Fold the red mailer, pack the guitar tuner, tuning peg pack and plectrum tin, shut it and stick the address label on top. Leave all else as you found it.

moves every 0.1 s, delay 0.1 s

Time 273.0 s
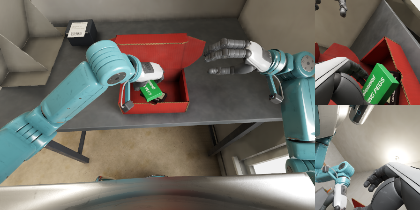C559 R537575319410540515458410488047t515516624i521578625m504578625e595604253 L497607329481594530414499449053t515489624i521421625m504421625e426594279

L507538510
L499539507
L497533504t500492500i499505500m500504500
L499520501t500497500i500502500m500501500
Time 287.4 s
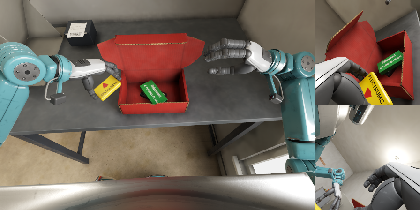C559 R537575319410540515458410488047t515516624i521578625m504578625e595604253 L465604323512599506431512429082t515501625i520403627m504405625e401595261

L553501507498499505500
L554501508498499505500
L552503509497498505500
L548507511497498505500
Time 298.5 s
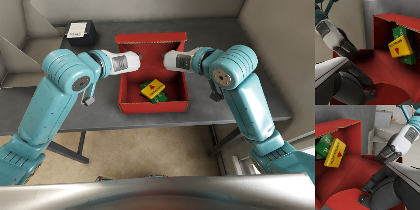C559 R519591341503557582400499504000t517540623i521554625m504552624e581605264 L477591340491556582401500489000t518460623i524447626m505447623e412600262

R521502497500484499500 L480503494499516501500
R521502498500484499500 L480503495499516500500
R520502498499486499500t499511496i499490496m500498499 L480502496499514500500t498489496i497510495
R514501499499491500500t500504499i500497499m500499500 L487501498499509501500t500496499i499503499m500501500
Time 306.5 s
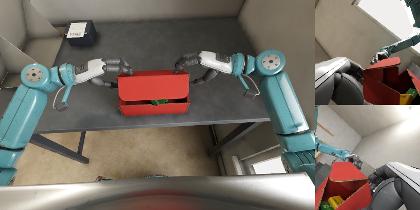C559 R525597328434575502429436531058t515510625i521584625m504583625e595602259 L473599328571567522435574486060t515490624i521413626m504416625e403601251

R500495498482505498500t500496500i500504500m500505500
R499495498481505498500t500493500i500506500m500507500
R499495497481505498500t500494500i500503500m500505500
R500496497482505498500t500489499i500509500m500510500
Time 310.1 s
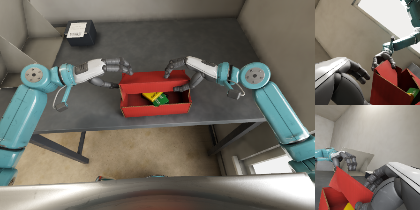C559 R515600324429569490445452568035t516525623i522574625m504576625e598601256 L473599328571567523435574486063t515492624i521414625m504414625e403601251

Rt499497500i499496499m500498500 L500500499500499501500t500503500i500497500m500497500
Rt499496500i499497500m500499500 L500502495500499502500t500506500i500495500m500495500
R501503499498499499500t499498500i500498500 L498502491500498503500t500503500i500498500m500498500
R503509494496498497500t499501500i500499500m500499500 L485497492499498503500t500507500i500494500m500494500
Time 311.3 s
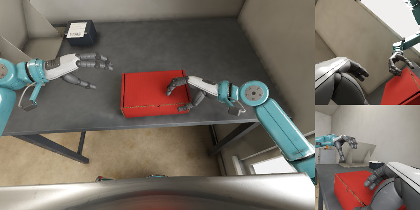C559 R518609313431570482444463574056t516513624i521582625m504585625e602602246 L458593325566571522432570479085t515503624i521403626m504404626e393595246

R502492496m500499500
hold
hold
R505488511504505499500t500501500i500499500m500498500
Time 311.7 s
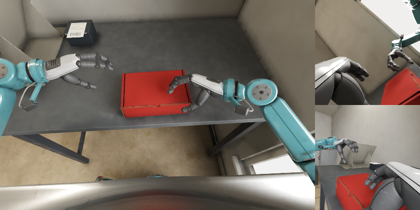C559 R519607312431570482443463574059t515510624i521584625m504584625e603601245 L458593325566571522432570479085t515503624i521403626m504404626e394595246

R511476521508511497500t500502500i500498500m500498500
R513472525510514496500t500505500m500499500
R513474524510514496500t500502500i500498500m500498500
R513477524510514496500t500503500i500498500
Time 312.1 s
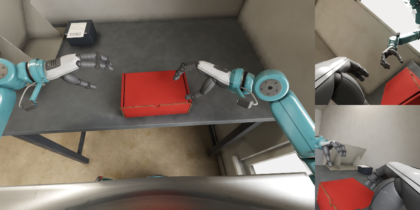C559 R524597323433574503455456578054t515513624i521582625m504582625e605599248 L458593325566571522432570479085t515503624i521403626m504404626e394595246

R512482524509514496500t500507500i500495500m500497500
R512490525510514496500t500501500i500499500m499500500
R512498525510514496500t500504500i500497500m500498500
R512504524510513496500t500499500i500499500m500498500
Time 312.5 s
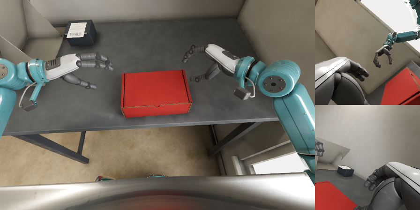C559 R530592334441576527468447579048t515516624i521579625m504581625e602601249 L458593325566571522432570479085t515503624i521403626m504404626e394595246

R512507524510513496500t499500500i500498500
R512510525510514496500t500502500i500498500m500499500
R510510523509513497500t500507500i500496500m500498500
R506507514506508498500t500501500i500499500m500499500
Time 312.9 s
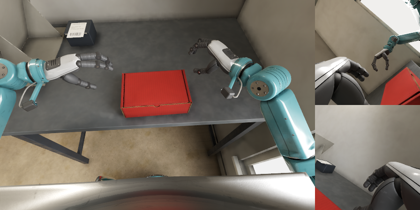C559 R535595345452574548480438576043t515519624i521576625m504578625e594606246 L458593325566571522432570479085t515503624i521403626m504404626e394595246

Rt500498500i500501500m500499500
R501501500500501499500
R500500500
hold
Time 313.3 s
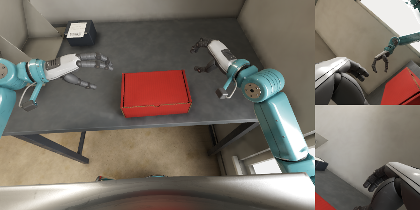C559 R536596346455573550481437575045t515517624i521577625m504577625e593607246 L458593325566571522432570479085t515503624i521403626m504404626e393595246

hold
B501505501
B503513503
B505521505
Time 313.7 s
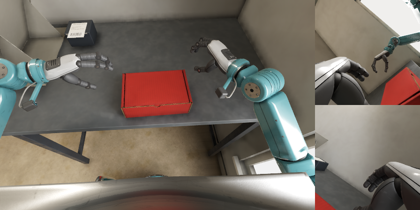C559 R535596346454573550481437575045t515517624i521577625m504577625e592607246 L458593325566572522431570479085t515503625i521403626m504404626e393595247

B506530507
L499500500 B508538509
B509545511
B511551513
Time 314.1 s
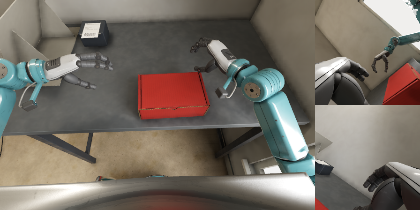C559 R536596346454573550481437575045t515517624i521577625m504577625e592607246 L458593325566572522432570479085t515503625i521403626m504404626e393595246

B512557514
B513561515
B513564515
B513566516
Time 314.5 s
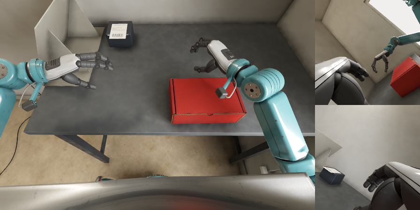C559 R536596346454573550481437575045t515517624i521577625m504577625e593607246 L458593325566571522432570479085t515503625i521403626m504404626e393595246

B513567517
B513567517
B513565516
B513562515
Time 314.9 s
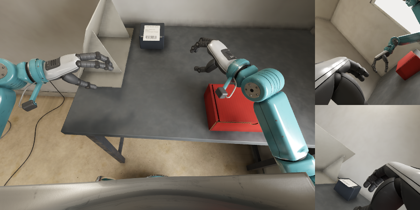C559 R536596346455574550481437575045t515517624i521577625m504577625e593607246 L458593325567571522432570479085t515503625i521403626m504404626e394595246

B513559514
B512555513
B510549512
B508542511
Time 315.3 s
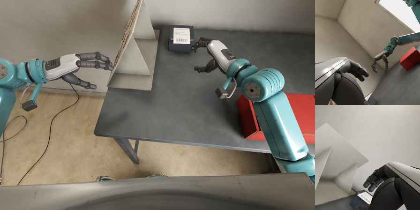C559 R536596346455574550481437575045t515517624i521577625m504577625e593607246 L458593325567571522432570479085t515503625i521403626m504404626e394595246

B507534509
B506526506
B504518504
B502510502
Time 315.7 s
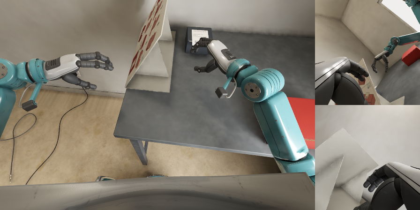C559 R536596346455574550481437575045t515517624i521577625m504577625e593607246 L458593325567571522432570479085t515503625i521403626m504404626e394595246

hold
hold
hold
hold
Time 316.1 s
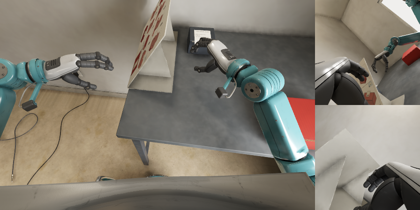C559 R536596346454573550481437575045t515517624i521577625m504577625e592607246 L458593325566571522432570479085t515503625i521403626m504404626e393595246

hold
R515502510505505498500t500502500i500498500
R531504520509510496500t500507500i500496500m500498500
R538506524511513496500t500501500i500499500m500499500
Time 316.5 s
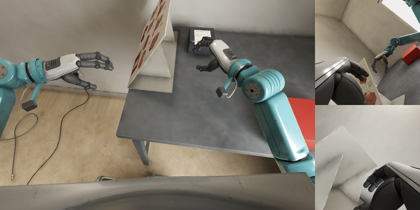C559 R542597351460571558484433572042t515519624i521575625m504577625e593607245 L458593325566571522432570479085t515503625i521403626m504404626e393595246

R537506524511513496500t500505500i500497500m500498500
R534507524511513495500t500499500i500499500m500498500
R529509525511513495500t500501500i500498500
R520512526511514496500t500502500i500498500
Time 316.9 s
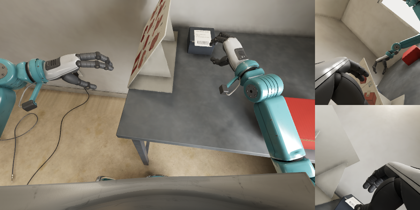C559 R557599362477563574492422563038t515521624i521573625m504575625e588609244 L458593325566571522432570479085t515503625i521403626m504404626e393595246

R511514526510514496500t500507499i500496500m500498500
R499518526510515497500t500501500i500499500m499500500
R490520525509514497500t500504499i500497499m500498499
R489514515505509498500t500497500i500501500m500498500
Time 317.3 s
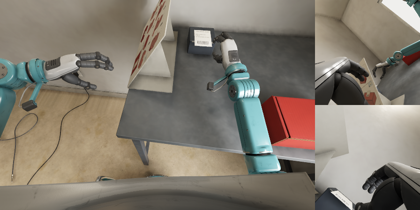C559 R559606373496552586500414552032t515524624i521570625m504574625e567613249 L458593325566572522432570479085t515503625i521403626m504404626e393595246

R495505505e487500503
Re505500500
hold
Re508499500
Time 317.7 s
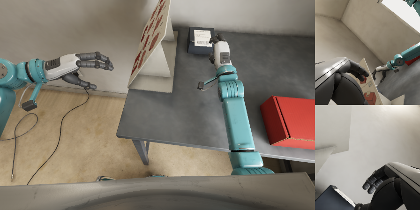C559 R558607374499550586501414551034t515522624i521571625m504572625e564613250 L458593325566571522432570479085t515503625i521403626m504404626e393595246

Re511499501
Re511499501
Re512499501
Re514498502
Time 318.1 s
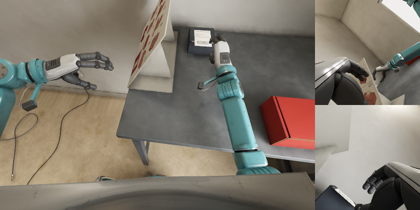C559 R558608374499551586501414551034t515522624i521571625m504572625e569613250 L458593325566571522432570479085t515503625i521403626m504404626e393595246

Re518497502
R500500500e522496504
Re528494506
Re534490508
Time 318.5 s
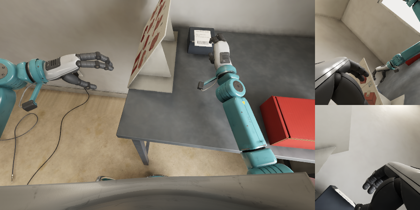C559 R558607374499551586501414551034t515522624i521571625m504572625e578611251 L458593325567571522432570479085t515503625i521403626m504404626e393595246

R497503503501502500500e527489512
R488514514503508499500t500504500i500497500m500499500e492496519
R481520520505511499500t500499500i501500500m500501500
R483513514504507499500t500504500i500497500m500499500
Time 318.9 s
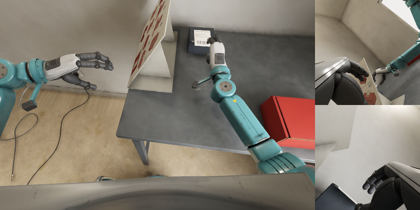C559 R554612379508547588505412547031t515524624i521570625m504571625e577609258 L458593325566571522432570479085t515503625i521403626m504404626e393595246

Rt500499500i500499500m500500501
Rt500504500i500497500m500498500
Rt500499500i500501500
R500500502i500499500
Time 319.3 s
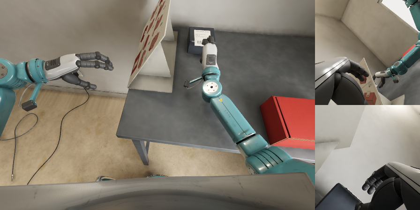C559 R553613380510546588505411545029t515526624i521568625m504570625e575609260 L458593325566571522432570479085t515503625i521403626m504404626e393595246

R501501507t500503500i500497500m500498500
R502502513t500502500i500498500m500497500
R502503516t500503500i500498500m500499500
R502503516t500499500
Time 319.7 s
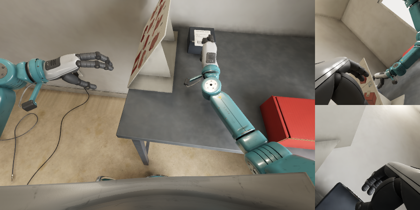C559 R553614385510546588505411545025t515527624i521566625m504568625e575607264 L458593325566571522432570479085t515503625i521403626m504404626e393595246

R502502515t500501500i500499500m500499500
R501502513t500505499i500496499m500498499
R501501508t501510498i500493498m500496499
Rt500500501i500501500m500498500
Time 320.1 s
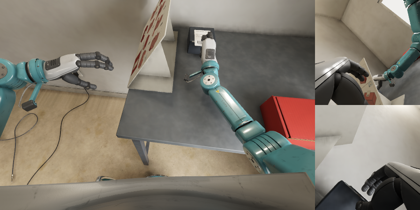C559 R554614390510545588505411545018t516531623i521562624m504566624e574604269 L458593325566571522432570479085t515503625i521403626m504404626e393595246

Rm500500501
Rt499498501i500500501m500498501
Rt499504500m500496500
Ri500496500m500495500
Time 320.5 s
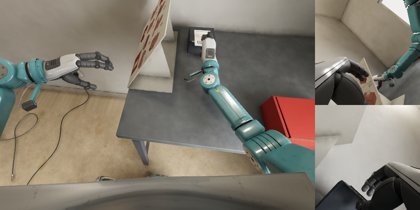C559 R554614390510546588505411545018t515530624i521563625m504564625e574604269 L458593325566571522432570479085t515503625i521403626m504404626e393595246

Rt500505500i500496500m500495500
Rt500504500i500496500m500495500
Rt500504500i500496500m500495500
Rt500504500i500495500m500495500
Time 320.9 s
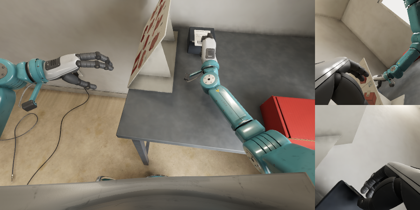C559 R554614390510546588505411545007t515536624i521558625m504558625e574604269 L458593325566571522432570479085t515503625i521403626m504404626e393595246

Rt500504500i500495500m500495500
Rt500504500i500495500m500495500
Rt500504500i500495500m500499500
Rt500502499i500498499m500499499
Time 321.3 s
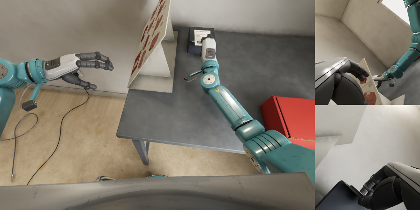C559 R554614390510546588505411545001t515538625i521554626m504554626e574604269 L458593325566571522432570479085t515503625i521403626m504404626e393595247

Rt501507498i499496498m500497498
Rt501511495i499493496m500495497
Rt501513495i499491496m500494497
R500497499
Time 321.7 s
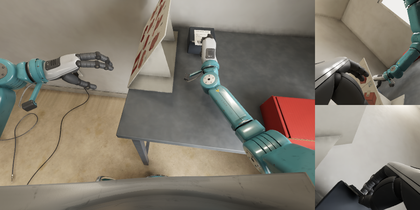C559 R554614390510545589505411545000t515541624i521554625m504554625e574604270 L458593325566571522432570479085t515503625i521403626m504404626e393595246

R499487497
R499476495500500501500i499491497
R499470494t501509497
R500469495e502501496
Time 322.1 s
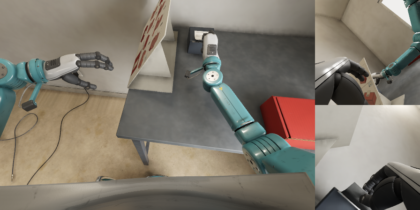C559 R554604388509546588506411545000t515542623i521553625m504553625e573606267 L458593325567571522432570479085t515503625i521403626m504404626e393595247

R500470496
R500470496
R499470496
R499474497
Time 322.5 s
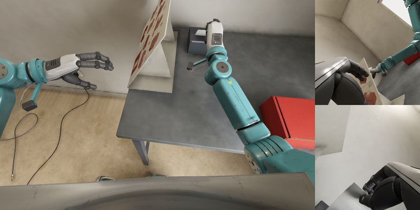C559 R554593387509546588506411545000t515542623i521552625m504553625e575605267 L458593325566571522432570479085t515503625i521403626m504404626e394595246

R500485498
hold
hold
hold
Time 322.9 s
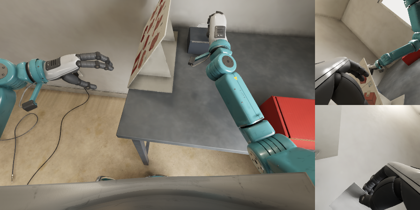C559 R554589386510546588505411545000t515542623i521552625m504553625e577605267 L458593325566571522432570479085t515503625i521403626m504404626e394595246

Re510496503
Re521491507
Re525487510
Re525485511
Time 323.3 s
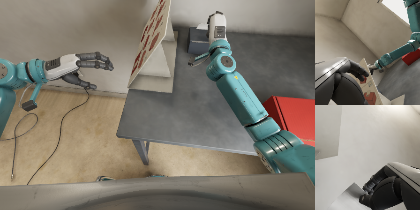C559 R554589386510545589505411545000t515542623i521552625m504553625e583601270 L458593325566571522432570479085t515503625i521403626m504404626e393595246

R500500500500499500500e523483511
R500500500e519485509
Re510491506
hold
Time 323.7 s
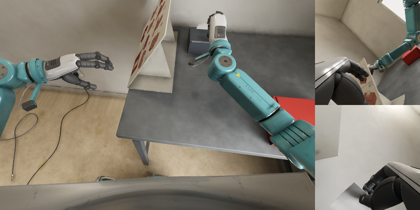C559 R554589386509545589505411545000t515542623i521552625m504553625e591596273 L458593325566571522432570479085t515503625i521403626m504404626e393595246

hold
hold
R498492481500494500500
R496484461500487500500
R495480451500484499500e545488472
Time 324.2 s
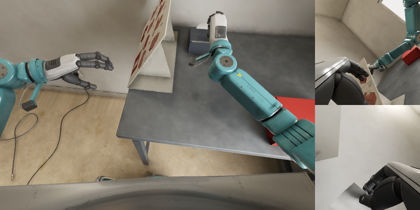C559 R553587381504546589503411545000t515542623i521552625m504553625e598595268 L458593325567571522432570479085t515503625i521403626m504404626e394595246

R495481455500485499500e541483476
R496489472500490500500e525488485
R498496490
hold
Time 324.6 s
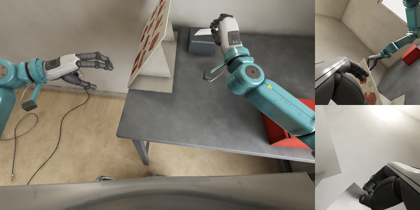C559 R550581366489546588494411545000t515542623i521552625m504553625e609591262 L458593325567571522432570479085t515503625i521403626m504404626e393595246

hold
B500499499
B498494496
B496485489
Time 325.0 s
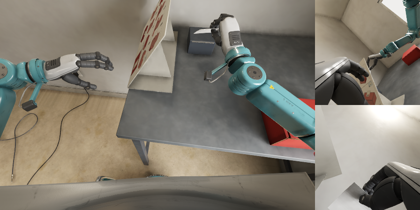C559 R550581366489545588494411545000t515542623i521552625m504553625e610591261 L458593325567571522432570479085t515503625i521403626m504404626e394595246

B493475480
B490466472
B487457465
B484450459
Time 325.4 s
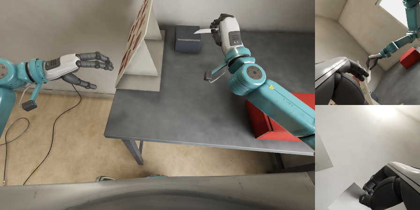C559 R550581366489546588494411545000t515542623i521552625m504553625e613591259 L458593325567571522432570479085t515503625i521403626m504404626e397595247

B482444455
R501500499 B481440452
B481438449
B480437448
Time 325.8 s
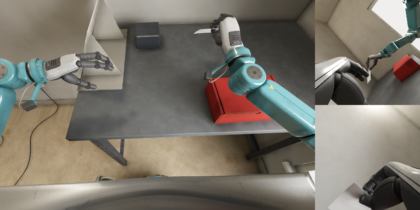C559 R550581366489546588494411545000t515542623i521552625m504553625e613591258 L458593325567571522432570479085t515503625i521403626m504404626e398595248

B480438449
B481440451
B482445455
B484451460
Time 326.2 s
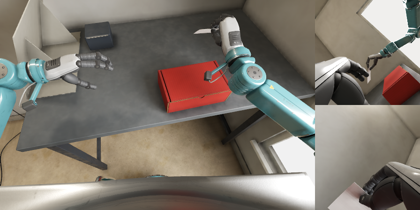C559 R550581366488545588494411545000t515542623i521552625m504553625e612591259 L458593325566572522432570479085t515503625i521403626m504404626e397595247

B487458465
B490465472
B493475479
B496485487
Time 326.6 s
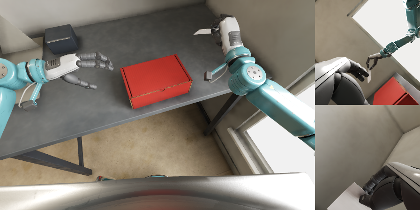C559 R550581366488545588494411545000t515542623i521552625m504553625e610591261 L458593325566572522431570479085t515503625i521403626m504404626e394595247

hold
Rt500509497i500491496m501497499
hold
hold
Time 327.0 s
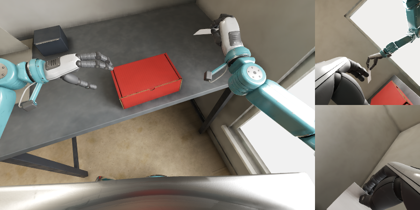C559 R550581366488545588494411545000t515542624i521552625m504553625e609591262 L458593325566571522432570479085t515503625i521403626m504404626e394595246

hold
R483502493500498500500
R466504486500496500500
R459506482500494500500
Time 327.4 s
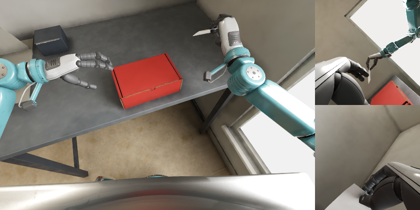C559 R545582364487546588493411545000t515541624i522551625m505553625e606593262 L458593325566571522432570479085t515503625i521403626m504404626e393595246

R459506483500494500500e484511503
R459505483500494500500e482510504
R459504483500495500500i499493497m500495498e480511503
R459506483500495500500e479512502
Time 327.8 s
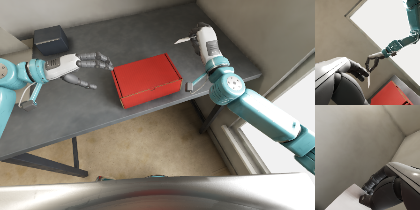C559 R528584357480545587490411544000t515541624i522551625m505553625e598598263 L458593325566571522432570479085t515503625i521403626m504404626e393595246

R459506483500494500500e479511502
R460506483500494500500e478511502
R460505483500494500500e477510501
R459505483500494500500e476509501
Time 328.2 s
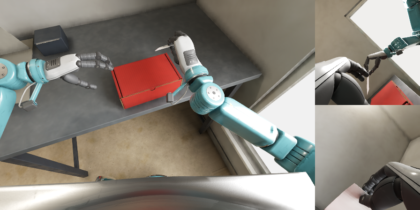C559 R510586350473545585486411543000t515541624i522551625m504553626e588603264 L458593325566571522432570479085t515503625i521403626m504404626e393595246

R462505484500495500500e477508501
R476504490500497500500
hold
hold
